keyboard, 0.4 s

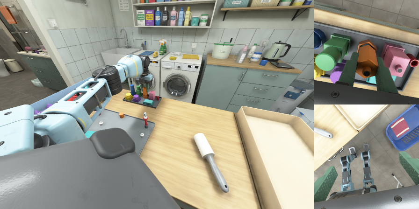R 327 128 -44, 0 100 0, 68 0 -73, 110. L -91 400 686, 0 100 0, 94 0 -35, 29. Base. Head 47 38. Camera 471, 0 62 79, 100 0 0

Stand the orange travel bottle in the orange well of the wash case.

L> f20 x6
